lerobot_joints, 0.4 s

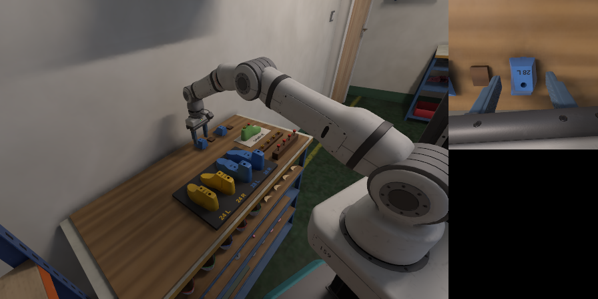R joints 78 68 47 0 65 -13, 207 -722 70, 0 0 -100, 91 42 0, 61. Torso joints 574. Base. Camera 462 78 589, -34 -74 -58, -88 47 -8
{"j1.pos": 78.5, "j2.pos": 68.4, "j3.pos": 46.8, "j4.pos": 0.0, "j5.pos": 64.7, "j6.pos": -13.3, "grip.pos": 55, "t1.pos": 574.4, "forward.pos": 0.0, "left.pos": 0.0, "turn_left.pos": 0.0}

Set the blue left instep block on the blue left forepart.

{"j1.pos": 78.5, "j2.pos": 70.8, "j3.pos": 46.5, "j4.pos": 0.1, "j5.pos": 62.6, "j6.pos": -13.3, "grip.pos": 55, "t1.pos": 574.5, "forward.pos": -0.1, "left.pos": 0.0, "turn_left.pos": 0.0}
